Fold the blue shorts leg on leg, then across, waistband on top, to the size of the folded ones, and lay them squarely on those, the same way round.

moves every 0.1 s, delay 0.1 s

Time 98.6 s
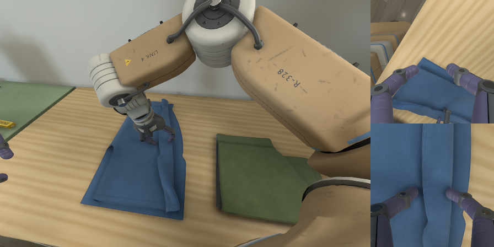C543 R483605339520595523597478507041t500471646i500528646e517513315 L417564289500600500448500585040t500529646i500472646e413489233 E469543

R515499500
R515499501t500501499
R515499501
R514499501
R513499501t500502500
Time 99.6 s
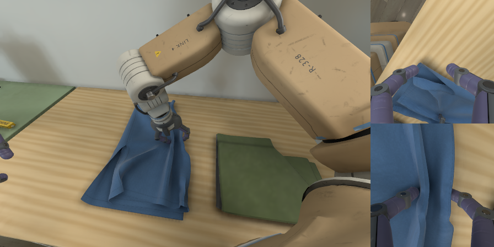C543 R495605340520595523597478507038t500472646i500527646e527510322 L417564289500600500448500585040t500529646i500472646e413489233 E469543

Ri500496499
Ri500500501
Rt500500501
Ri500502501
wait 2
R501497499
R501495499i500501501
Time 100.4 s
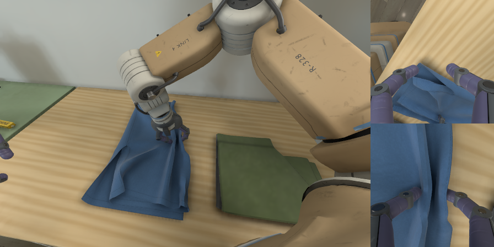C543 R495605340520595523597478507028t500476646i500521646e527510322 L417564289500600500448500585040t500529646i500472646e413489233 E469543

R501492499
R501489499
R501486499
R500483499
R500482499
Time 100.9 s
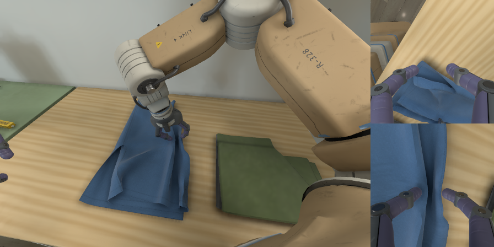C543 R496600340520595523597478507029t500476646i500522647e528508321 L417564289500600500448500585040t500529646i500472646e413489233 E469543

R500480500t500495500i500506500
R501482501501501502500
R501484504503502505500i500505500
R501485510504502506500
R499485516504502507500
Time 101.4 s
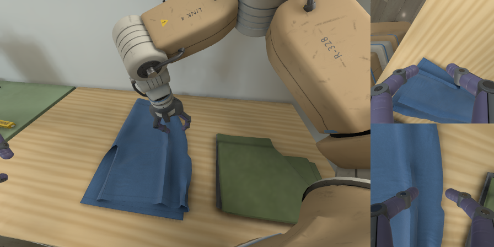C543 R495592341517595524598481505039t500472646i500527647e532502320 L417564289500600500448500585040t500529646i500472646e413489233 E469543

R498488520503503507500
R498490522504502507500
R498493522504502506500
R497496521504502506500
R496498520505501505500
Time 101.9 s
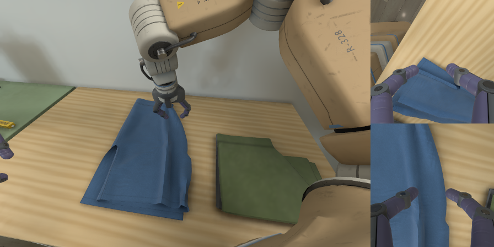C543 R493587353506595530600494500040t500471646i500528647e539501322 L417564289500600500448500585040t500529646i500472646e413489233 E469543

R497499519505501505500
R497499520505501505500
R496499520505501504500
R495499521506501504500e497504502
R495499520506501504500e498504502
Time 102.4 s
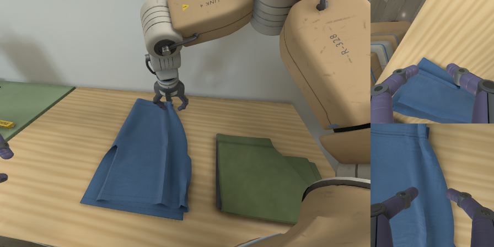C543 R491587365499592538600502498040t500471646i500528647e541503324 L417564289500600500448500585040t500529646i500472646e413489233 E469543

R495498520505501504500
R494498521505501505500
R494499521505501505500e500513508
R495499520504500504500e499514508
R496499518504500503500
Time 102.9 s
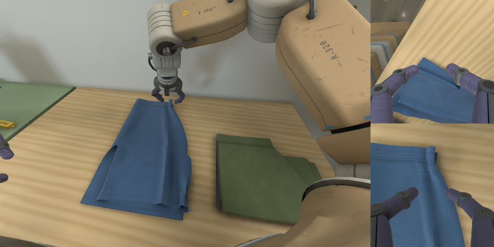C543 R487587377493588546599510496040t500471646i500528647e540506326 L417564289500600500448500585040t500529646i500472646e413489233 E469543

R495498515504501503500
R496498511503501502500
R497499509502500502500
R499499506502500502500
R500498503
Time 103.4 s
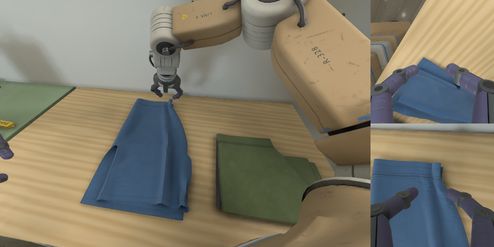C543 R485587384489586550599514496040t500471646i500528647e540509328 L417564289500600500448500585040t500529646i500472646e413489232 E469543

hold
hold
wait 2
R500499499 L502499499t500506500i500493500
R499499499 L503499500t500518500i500481500
R498499498 L504500501500501500500t500529500i500470500
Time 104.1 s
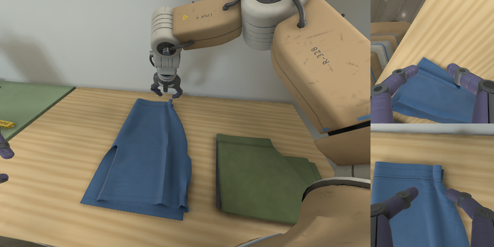C543 R485587385489585551599515496040t500471646i500528647e540510328 L418564289500600500448500585045t500532646i500470646e413489233 E469543

R498499498 L505500502500502499500t500537500i500463500
R497499499500499501500 L507500503501502498500t500530500i500470500
R495499499 L509500505501503498500t500519499i500481499
R494499499501499501500 L512501506501504498500t500506499i500492499
R493499499501499502500 L513501507500505498500
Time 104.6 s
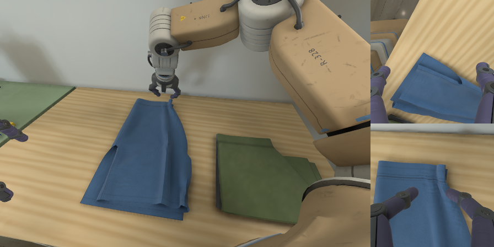C543 R482587385488585551599516497040t500471646i500528647e539510328 L421565292502600500451501587126t500575646i500427647e414489234 E469543

R493500498 L515502508501505498500
R492500498500499502500 L516503510501505498500
R490500498500499502500 L517505510501506497500
R490501499500499502500 L517506511501507496500
R490502499501499503500 L518507511501508496500
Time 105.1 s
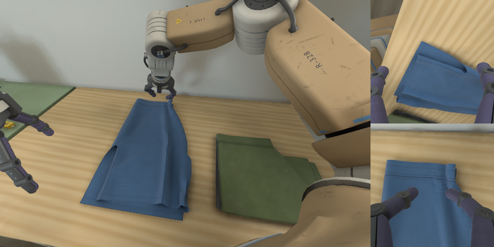C543 R477588385484584551598519499040t500471646i500528647e537512327 L429567297507600501461502592126t500574646i500426646e418491239 E469543

R490502499501498503500 L518509512501508496500
R490502499500498503500 L518509511501508497500
R491502498500499503500 L517510510501507497500
R491503498501499502500 L516511510502507496500
R491504498501498502500 L516512509501508496500
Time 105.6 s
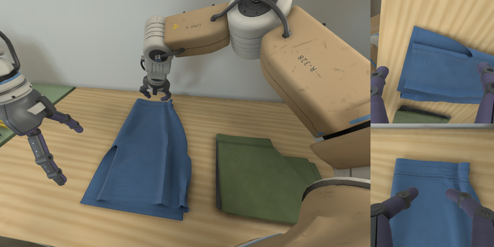C543 R472590385479583551597524501040t500471646i500528647e535514328 L439573304513599500475503597126t500574646i500426646e422496245 E469543

R492504499500498503500 L514512509501508496500
R493504499500499503500 L515513509501508496500
R493504499501499503500 L514513508502508496500
R494504499501499502500 L513514508502508496500
R495504499501498502500e500511504 L511514507501507496500
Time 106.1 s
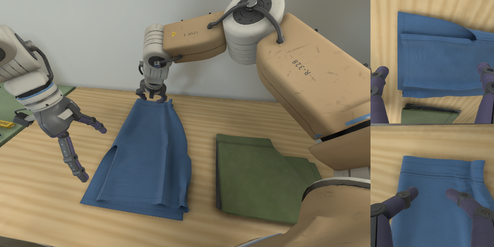C543 R467593385474582551596528504040t500471646i500528647e534517328 L447580310520598500490503599126t500574646i500426646e424502251 E469543

R495505499500498503500e501512505 L510514507501507496500
R496505499500499503500e500511504 L511515506501508496500
R496505499501499502500 L510516506501508496500
R496505499 L509516505501508497500
R496506498 L509516505502507497500
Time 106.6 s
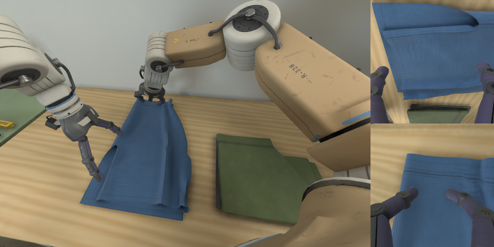C543 R465596385469580551595532507040t500471646i500528647e535521330 L452589314527596497504502600126t500574646i500426646e427509256 E469543

R497506498 L508515504502506497500
R497507499 L506515503501505497500
R498507499 L506516503
R498507499 L505516502
R499506499 L504515501
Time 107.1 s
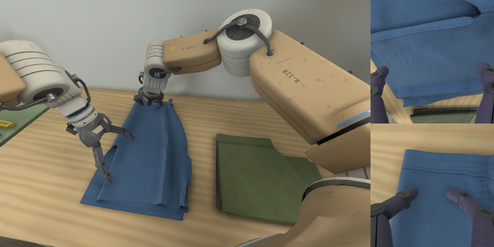C543 R463601385469580551595532507040t500471646i500528647e533524330 L456598317531595496513501599126t500574646i500426646e430517259 E469543

R499505498 L503514500
R499504498 L502512500
R499503499 L502510500
R500502499 L501508500
R501501498 L501506499
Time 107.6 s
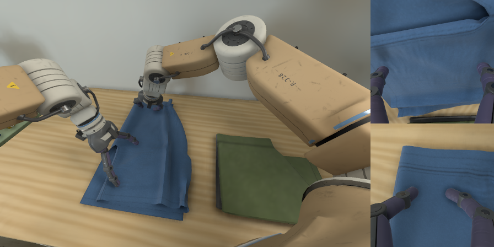C543 R462604385469580551594532507040t500471646i500528647e532526330 L458604318531595496513500599126t500574646i500426646e431522261 E469543

R501501498 L501503498
L500501498
hold
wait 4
R499498498 L499499497
hold
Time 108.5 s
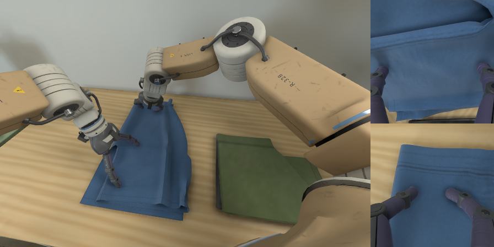C543 R462605385469580551594532507040t500471646i500528647e532527330 L458607318531595496513500599126t500574646i500426646e431524262 E469543

L499498497
hold
hold
L499499498
R499498498 L498499498
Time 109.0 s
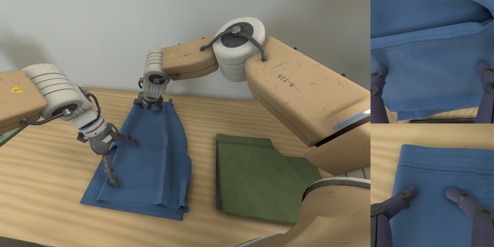C543 R462605385469580551594532507040t500471646i500528647e531527330 L458607318531595496513500599126t500574646i500426646e431523262 E469543

R498498498 L496499498
R497499498 L494499497
R496499498 L493499497
R495498498 L492498498
R495498498 L491498498
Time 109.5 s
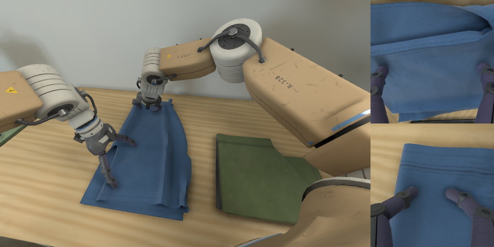C543 R460605385469580551595532507040t500471646i500528647e530527329 L455607318531595496513500599126t500574646i500426646e429523261 E469543

R495498499 L491499497
R495498499 L491499497
R495498498 L491499498
R496498498 L492498498
R497498498 L494499498
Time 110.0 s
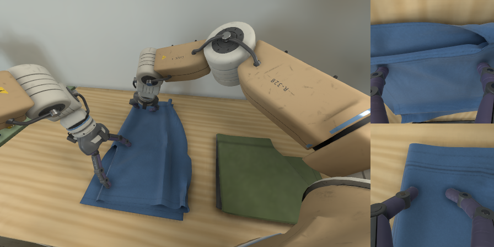C543 R458604385469580551595532507040t500471646i500528647e527528328 L450607318531595496513500599126t500574646i500426646e427523261 E469543

R498498499 L496499498
L498499498
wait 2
R501499498 L500499498
L500500498
R500500498
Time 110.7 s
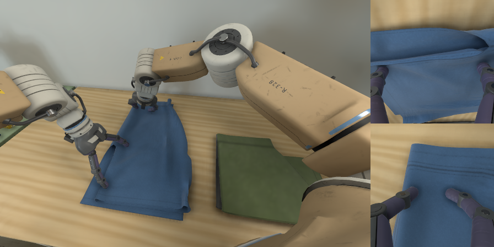C543 R457604385469580551595532507040t500471646i500528647e526529327 L449607318531595496513500599126t500574646i500426646e427523261 E469543

hold
L499499497
hold
R500498499 L498499498
R499498499e498508500 L498499498
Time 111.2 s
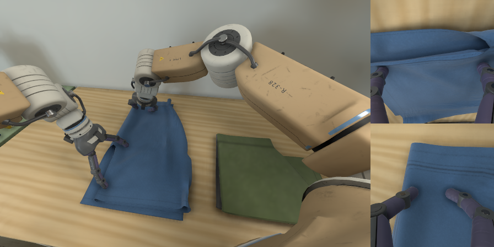C543 R457605385469580551595532507040t500471646i500528647e526529327 L448607317531595496513500599126t500574646i500426646e426523261 E469543

R499499498 L497499497
R499499498 L496499497
R498498498 L495499497
R498498498 L494499497
R498499498 L493499497
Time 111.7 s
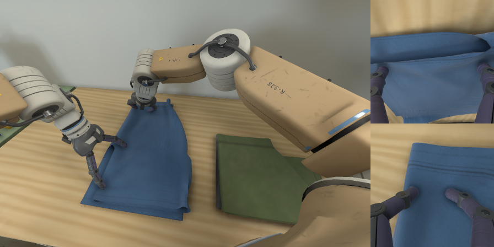C543 R456605385469580551595532507040t500471646i500528647e525531327 L447607317531595496513500599126t500574646i500426646e425523261 E469543

R497499497 L493499497
R497498497 L493499497
R497498498 L494498497
L496498498
hold
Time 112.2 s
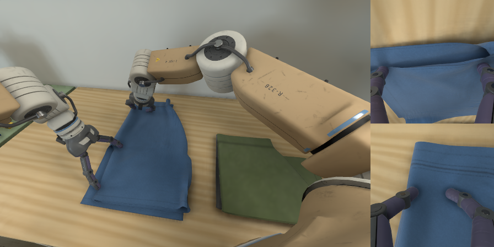C543 R454605384469580551595532507040t500471646i500528647e523531326 L443607317531595496513500599126t500574646i500426646e424523260 E469543

hold
hold
R501496498t500488500i500512500 L500498498t500488500i500512500
R501492498 L500495498t500487500
R502486498i500511500 L500491498t500488500i500511500
R502481497t500496500 L501488498t500492500i500511500
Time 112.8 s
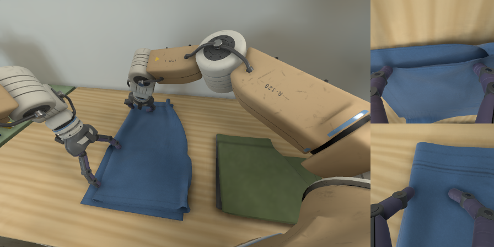C543 R454604384469580551595532507055t500463646i500535647e523531326 L442607317531595496513500599113t500565646i500435647e424523260 E469543

R502480496499501501500 L501485498t500494500i500511500
R503482495497502501500 L500483497t500495500i500511500
R503487494494505501500 L500484498500499500500t500495500i500511500
R504491493492508500500 L500487498500497500500t500494500i500511500
R504493491491510500500 L500490497500494500500t500493500i500510500
